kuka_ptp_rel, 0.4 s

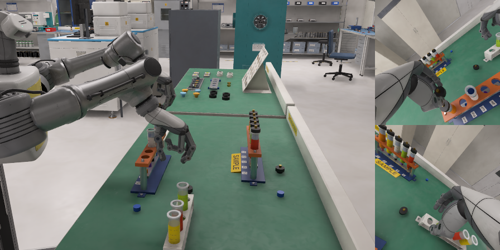R joints 67 94 -49 117 -105 79 -118, 540 -378 168, -1 0 -100, 94 -34 -1, 41, tips 14 22 134, 26 79 136, 7 80 135, -11 43 72. L joints 99 38 -67 122 70 -88 86, 543 -77 232, 0 0 -100, -94 34 0, 24, tips 15 -30 134, 26 -70 136, 7 -70 135, -11 -47 60. Torso joints 574. Base. Camera 397 -1249 567, 19 92 -33, 98 -21 0

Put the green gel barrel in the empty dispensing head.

R: PTP_REL {A1 -6.32, A2 5.35, A3 -1.38, A4 -6.02, A5 2.00, A6 -10.45, A7 -8.88}
R: GRIP(41.3)
L: PTP_REL {A1 1.19, A2 -7.70, A3 -2.09, A4 -0.44, A5 -2.61, A6 -1.98, A7 6.90}
L: GRIP(8.9)
